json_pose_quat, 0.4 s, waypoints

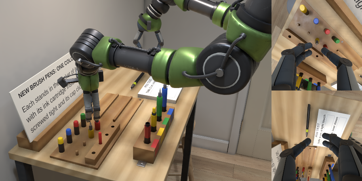R 526 -332 138, 0 1 -100, -97 -25 0, 30, tips 0 -24 145, 12 23 147, -12 23 146. L 577 75 85, -3 3 -100, 57 -82 -4, 24, tips 0 21 145, 12 -20 146, -12 -20 146. Base. Camera 194 777 585, 29 -83 -47, -94 -33 1
{"right": {"position": [0.526, -0.332, 0.138], "rotation": [0.002, -0.791, 0.612, 0.002], "gripper": 0.030, "thumb": [0.000, -0.024, 0.145], "index": [0.012, 0.023, 0.147], "middle": [-0.012, 0.023, 0.146]}, "left": {"position": [0.577, 0.075, 0.085], "rotation": [0.020, -0.954, -0.299, 0.007], "gripper": 0.024, "thumb": [0.000, 0.021, 0.145], "index": [0.012, -0.020, 0.146], "middle": [-0.012, -0.020, 0.146]}, "base": [0.000, 0.000, 0.000]}

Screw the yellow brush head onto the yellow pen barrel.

{"right": {"position": [0.525, -0.332, 0.139]}, "left": {"position": [0.582, 0.076, 0.027], "rotation": [0.018, -0.953, -0.301, 0.004], "middle": [-0.012, -0.019, 0.146]}}
